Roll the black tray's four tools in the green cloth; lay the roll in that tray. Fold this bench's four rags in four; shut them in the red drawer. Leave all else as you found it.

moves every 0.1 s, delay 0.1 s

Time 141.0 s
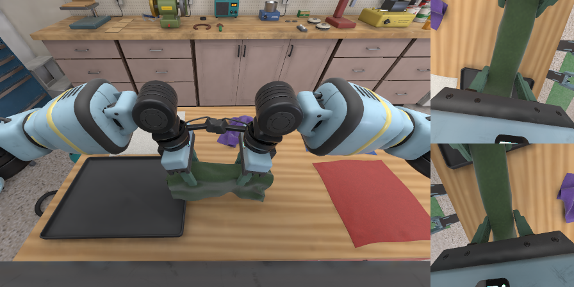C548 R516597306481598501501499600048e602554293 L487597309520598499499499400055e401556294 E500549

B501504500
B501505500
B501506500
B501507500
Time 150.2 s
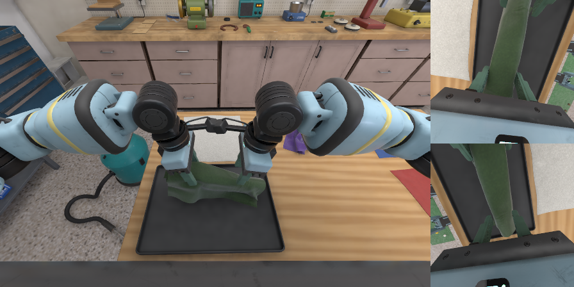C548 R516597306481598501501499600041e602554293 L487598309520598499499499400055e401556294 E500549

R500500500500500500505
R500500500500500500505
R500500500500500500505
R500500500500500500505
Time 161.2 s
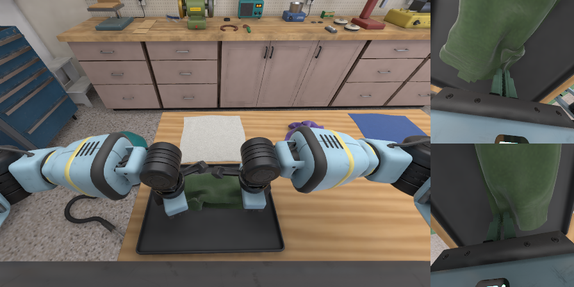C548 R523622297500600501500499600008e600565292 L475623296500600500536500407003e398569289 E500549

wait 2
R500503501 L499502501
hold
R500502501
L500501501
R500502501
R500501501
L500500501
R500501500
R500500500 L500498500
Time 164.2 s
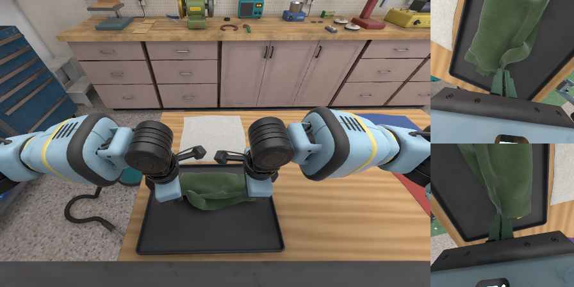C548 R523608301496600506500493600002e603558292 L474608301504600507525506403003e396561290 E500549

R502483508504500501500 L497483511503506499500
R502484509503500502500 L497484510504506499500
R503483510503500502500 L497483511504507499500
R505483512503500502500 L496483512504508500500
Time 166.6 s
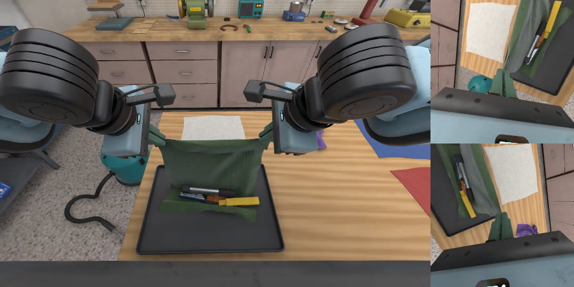C548 R528570313481588543504457590002e613540287 L470570314519588543505543410003e386542285 E500549

L500500500
hold
hold
hold
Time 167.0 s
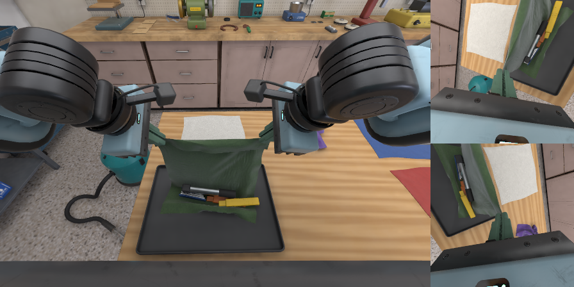C548 R528570313481588543504457590002e613540287 L470570314519588543504543410003e386542285 E500549

hold
hold
hold
hold
L500500500
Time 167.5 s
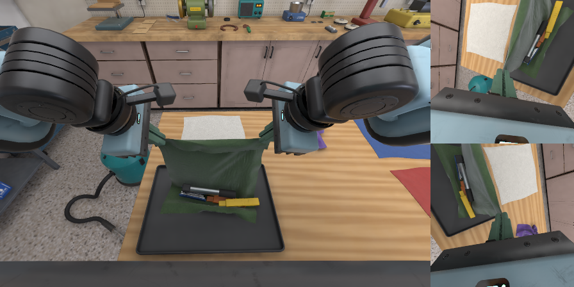C548 R528570313481588543504457590002e613540287 L470570314519588543504543410003e386542285 E500549

R500499500 L500499500501500499500
R500496500502500500500 L500497500
R500493500503500501500 L500494500502500499500
R500491500504501501500 L500491500504500499500
R500489500504501501500 L500489500505500499500
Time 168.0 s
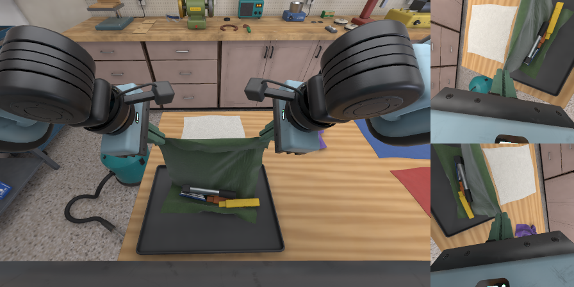C548 R528567313480587546505454589002e613539287 L470567314520586546505546411003e385542285 E500549

R500488500505500501500 L500488500505500498500
R500487500505500502500 L500487500505500498500
R500486500505500502500 L500486500505500498500
R500485499506500502500 L500486500505499498500
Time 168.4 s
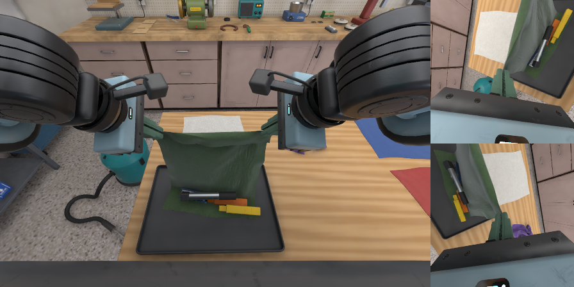C548 R527563313478583551506449586002e614537286 L470563314522583552506552415003e384540284 E500549

R500485499506500501500 L500486500505499498500
R500486500506500501500 L501486500506500499500
R500486501505501502500e502490497 L501486501505500499500
R500486500505501502500e502491497 L500487501505500499500e498492498
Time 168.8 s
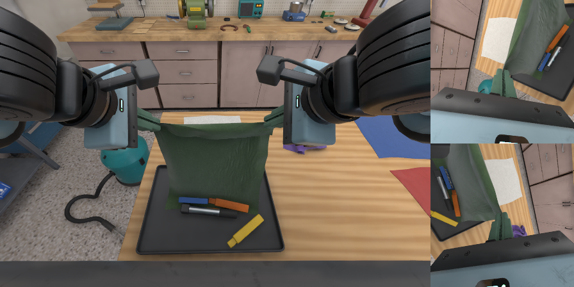C548 R527556313477577559508441580002e615534285 L470556314524577559508559419003e384537284 E500549

R500486499505500501500 L500487500505500499500
R500486500505500501500 L500486499505500499500
R500486500505500501500 L500485500505500498500
R500485500505500501500 L500485500505500498500
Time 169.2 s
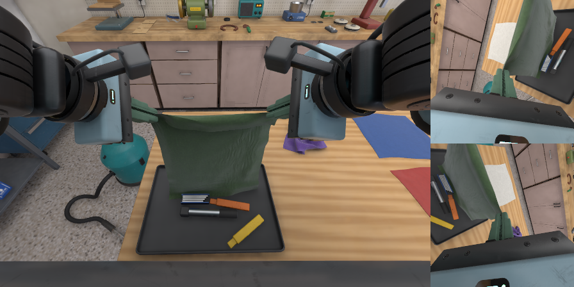C548 R527550313475573564509436577002e615531285 L470550314525573564509564424003e383534283 E500549

R500484500506501501500 L500485500505499499500
R500485500506501501500 L500485500506499499500
R500486500505500501500 L500486500506500499500
R500487500504500501500 L500487500505500499500
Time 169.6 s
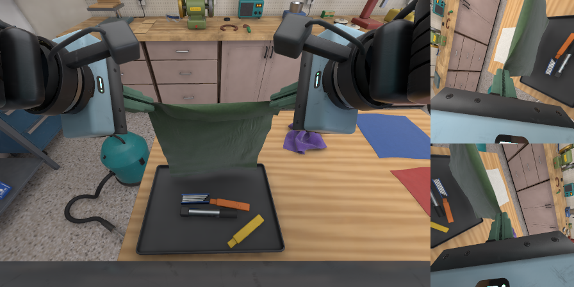C548 R527544313475567570511430571002e615529284 L470544314526567570511570429003e383532282 E500549

R500488500504500501500 L500488500504500499500
R500490500504500501500 L500490500503500499500
R500492500503501501500 L500492501502500500500
R500494500502501500500 L500495501502499500500
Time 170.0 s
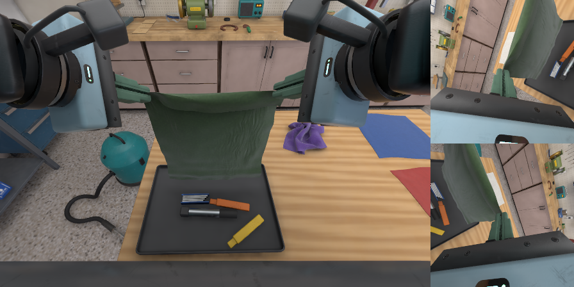C548 R527539313474563573512427567002e615527284 L470539314526563573512573433003e383530282 E500549

R500497500501500500500 L500498500
hold
hold
hold
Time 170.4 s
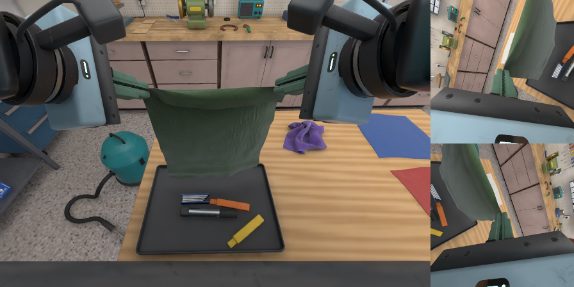C548 R527538313474562574512426566002e615527284 L470538314526562574513574434003e384530282 E500549

hold
hold
hold
hold
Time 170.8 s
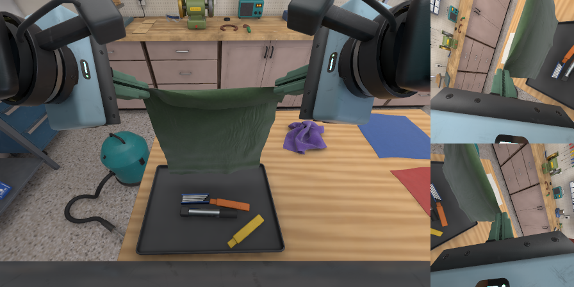C548 R527538313474562574512426566002e615527284 L470538314526562574513574434003e384530282 E500549

hold
hold
hold
hold
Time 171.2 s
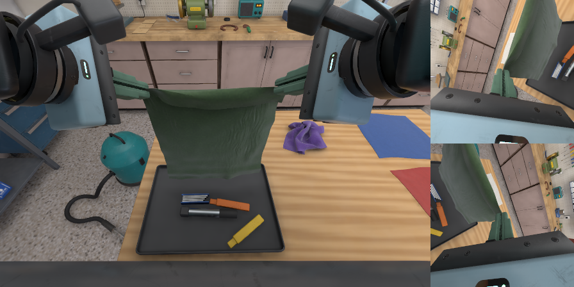C548 R527538313474562574512426566002e615527284 L470538314526562574513574434003e384530282 E500549

hold
hold
hold
hold
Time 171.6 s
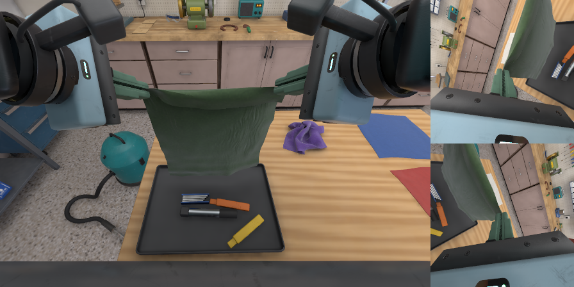C548 R527538313474562574512426566002e615527284 L470538314526562574513574434003e384530282 E500549

hold
hold
hold
hold
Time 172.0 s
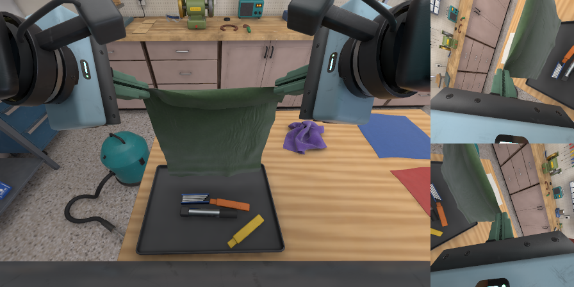C548 R527538313474562574512426566002e615527284 L470538314526562574513574434003e384530282 E500549

hold
hold
hold
hold
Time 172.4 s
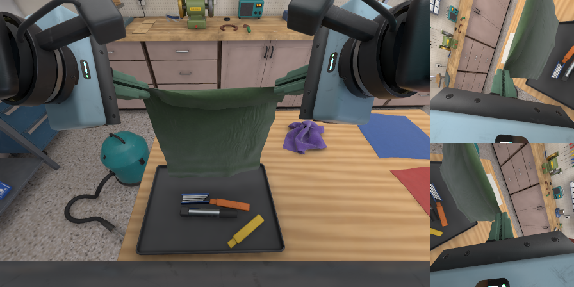C548 R527538313474562574512426566002e615527284 L470538314526562574513574434003e384530282 E500549

hold
hold
hold
hold
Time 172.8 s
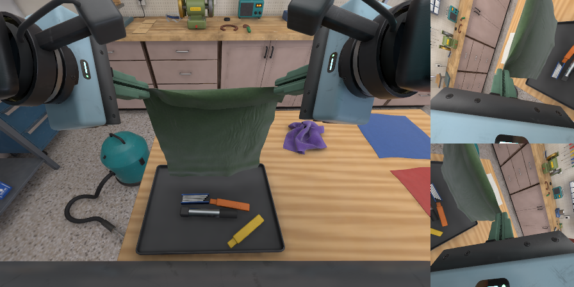C548 R527538313474562574512426566002e615527284 L470538314526562574513574434003e384530282 E500549

hold
hold
hold
hold
hold
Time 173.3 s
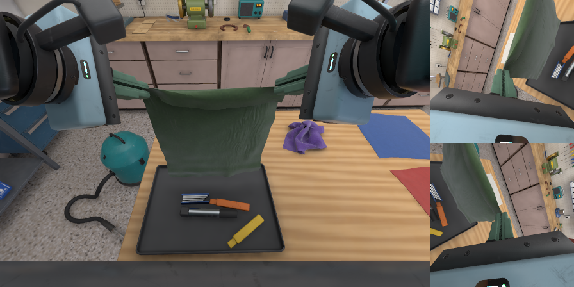C548 R527538313474562574512426566002e615527284 L470538314526562574513574434003e384530282 E500549

B499497500
B499493500
B498488500
B497484500
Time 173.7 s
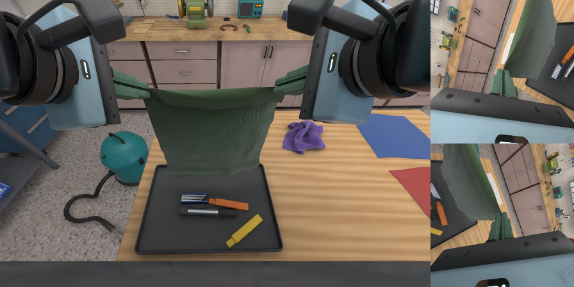C548 R527538313474562574512426566002e614526284 L470538314526562574513574434003e383530282 E500549

B496481500
R501500500 B496478501
B495474501
B495471501
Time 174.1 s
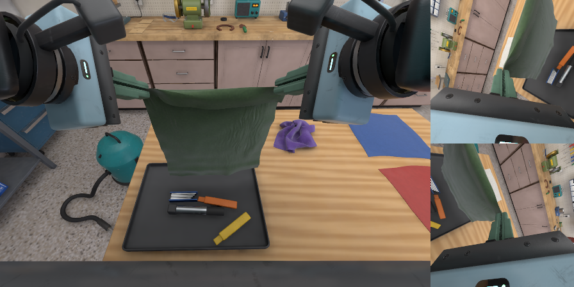C548 R527538313474562574512426566002e615527284 L470538314526562574513574434003e384530282 E500549

B494469500
B494467500
B493465500
B493463501
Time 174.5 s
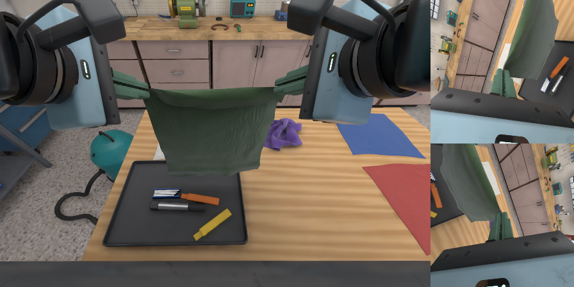C548 R527538313474562574512426566002e615527284 L470538314526562574513574434003e384530282 E500549

B493462501
B493462501
B493461500
B493462500
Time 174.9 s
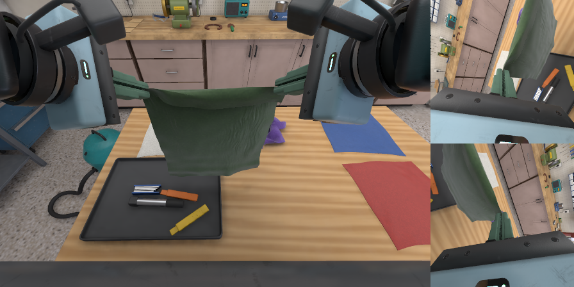C548 R527538313474562574512426566002e615527284 L470538314526562574513574434003e384530282 E500549

B493463500
B493463501
B494465501
B494467501
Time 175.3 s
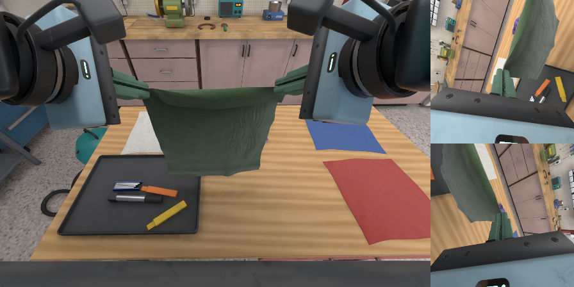C548 R527538313474562574512426566002e615527284 L470538314526562574513574434003e383530282 E500549

B494470500
B495472500
B495475500
B496478501
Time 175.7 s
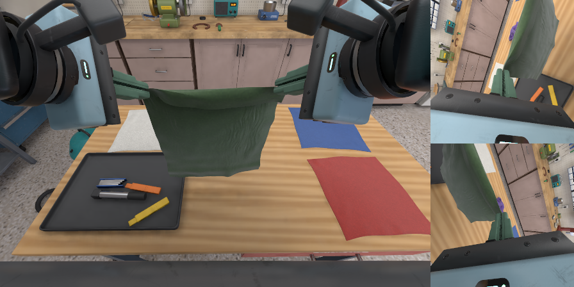C548 R527538313474562574512426566002e615527284 L470538314526562574513574434003e383530282 E500549

B496481501
B497485500
B498490500
L499500500 B499493500
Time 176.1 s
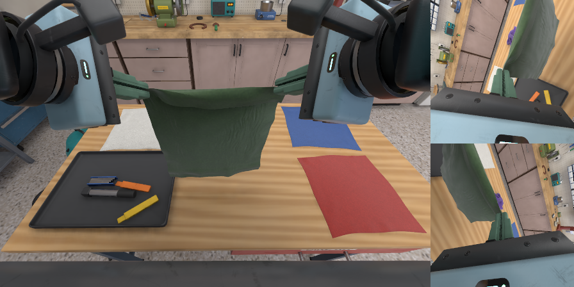C548 R527538313474562574512426566002e614527284 L470538314526562574513574434003e383530282 E500549

hold
hold
hold
hold
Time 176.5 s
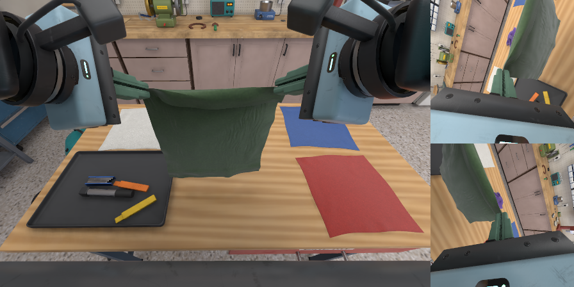C548 R527538313474562574512426566002e615527284 L470538314526562574513574434003e384530282 E500549

hold
hold
hold
hold
hold
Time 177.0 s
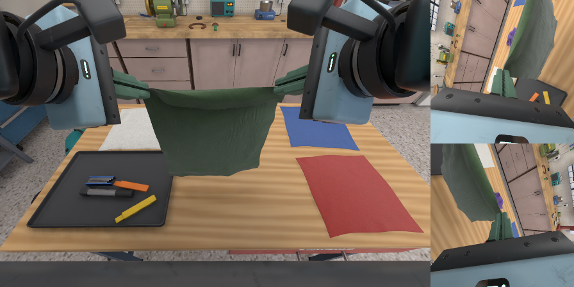C548 R527538313474562574512426566002e615527284 L470538314526562574513574434003e384530282 E500549

hold
hold
hold
hold
R502500507 L502500507
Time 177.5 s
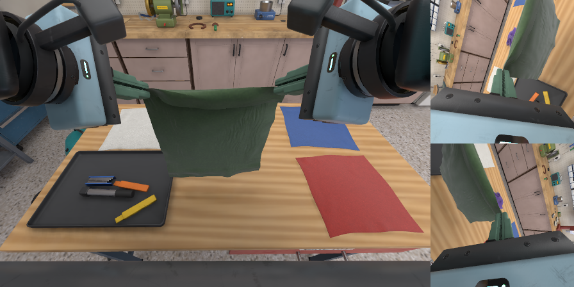C548 R527538313474562574512426566002e615527284 L470538314526562574513574434003e384530282 E500549

R505501515499500499500 L505500515499500501500
R508502522498500499500 L507501522
R509501526498500499500 L508501526498500501500
R510501529498501499500 L509501529498500501500
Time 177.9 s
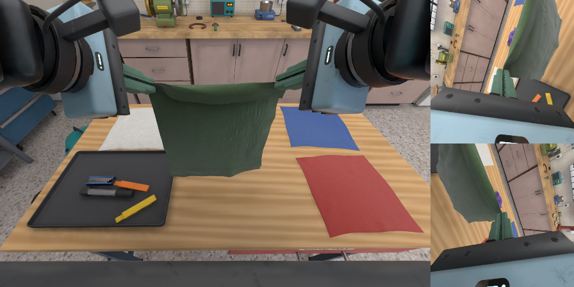C548 R530538320475564573511427568002e617529283 L472539321525563573512573433003e387531285 E500549

R510501531498501499500 L510501531497500501500
R510502532497500499500 L510501532497501502500
R511502532497500498500 L510501533497500502500
R510502530497501498500 L509501530497500502500
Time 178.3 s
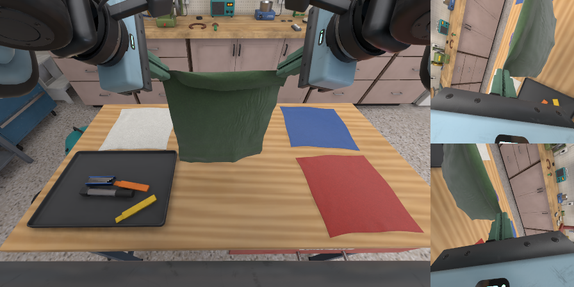C548 R534539333476567570510430571002e617532283 L477539334524567570510570429003e394532290 E500549

R509502528497501498500 L509502528497500501500
R508503525496500498500 L508503526496500501500
R507505523496500498500e496499503 L507505524496500502500
R507509523495500498500 L507508523496500503500
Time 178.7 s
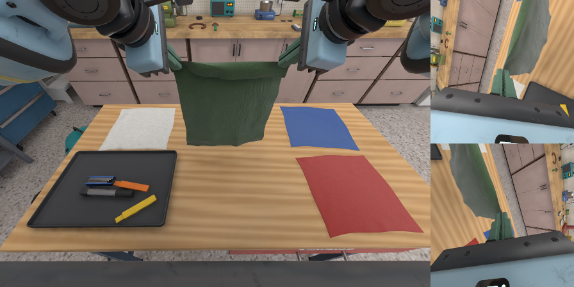C548 R537540345479572566509434575002e615533285 L480540346522572566508566425003e401532294 E500549

R507511522494500498500 L507511522495499503500
R506513518494500498500 L506513518494499502500
R504513513495500498500 L504513513495500501500
R502514505495500499500 L502513506495500501500e504501502
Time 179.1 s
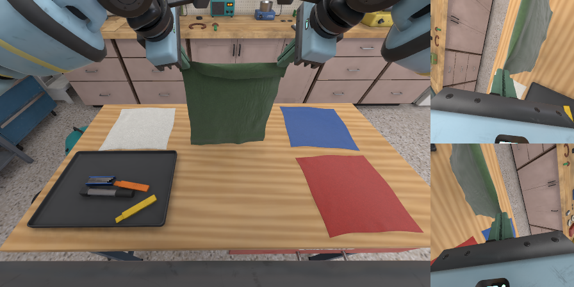C548 R540545354481578560507440580002e612534287 L483545355519578560506560420003e407533297 E500549

R501514497495500499500 L500513498495501501500
R500515491495500500500 L500514491496501500500
R500515487495500500500 L500515486496500500500
R500516485495499499500 L500517484495500500500
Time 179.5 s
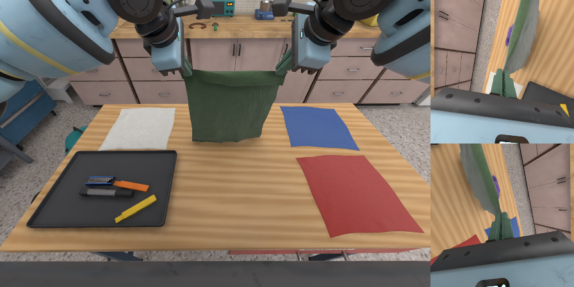C548 R540551352482582554506446584002e613536287 L484551353519582554505554416003e406534297 E500549

R500517484494499499500 L500518483494500501500
R500519481493500499500e504503497 L499518482493500502500
R500520479493500498500e504502497 L499519479493500502500
R499519477493500497500 L500520477493500502500
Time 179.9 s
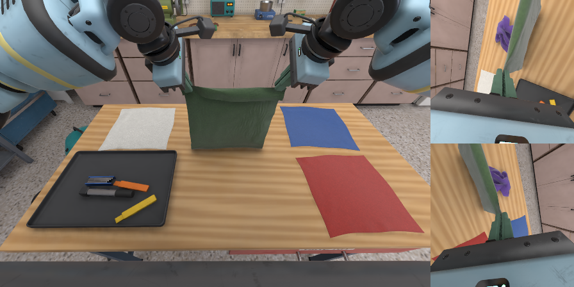C548 R540560344483587546505454589002e615538286 L483560345517587546504546411003e405537296 E500549

R499521477492500497500 L500521477493500503500
R500520478493500498500 L500520478493500503500
R500521478493500498500 L500521478493500503500
R500521478493500498500 L500521477493501502500
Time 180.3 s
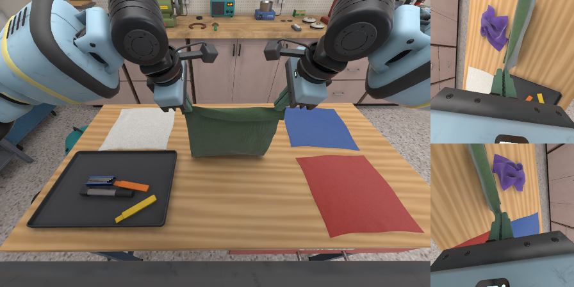C548 R540568335486592537503463593002e616541285 L483568336514592538503538407003e404541296 E500549

R499521478493500498500 L500521477492501502500
R499522478493500498500 L499522478492500502500
R500522478493500498500 L500522478493500502500
R500522478493499499500 L500523477493500501500e498508499
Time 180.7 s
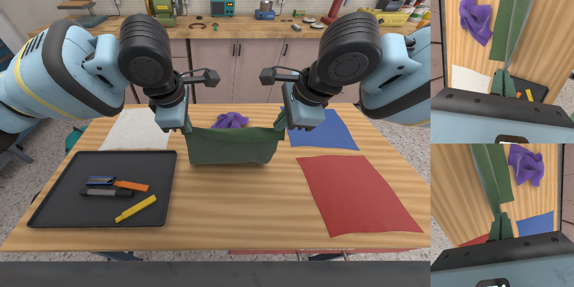C548 R540578324489596527502473596002e617544284 L483578325511596526501526404003e404545296 E500549

R500522478493499499500 L500522477494500501500
R500522478493500498500e502506498 L500521478494500502500
R499522478494500498500e502505498 L500522478494500502500
R499521478495500498500 L500521478494500502500
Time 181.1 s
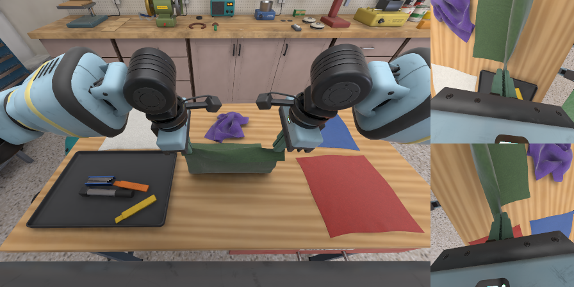C548 R540586316491598518501482598002e618547283 L483587317509598519500519402003e404549296 E500549

R500523478494500498500 L499522477494500502500
R500523477494500498500 L500522477495501502500
R500524476494500498500 L500524476494500503500
R500523477495500497500 L500523476494500503500
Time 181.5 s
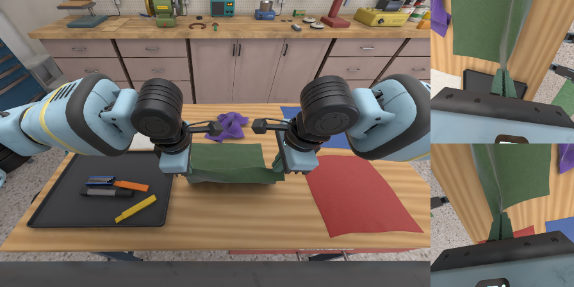C548 R540596306494599510501490599002e618552282 L483596307506599511500511401003e404555296 E500549

R500523477495500497500 L500523476495500503500
R499523477495500497500 L500522477496500502500
R499523477496500498500 L500522478496500502500
R499521479497500498500 L500521479496500502500
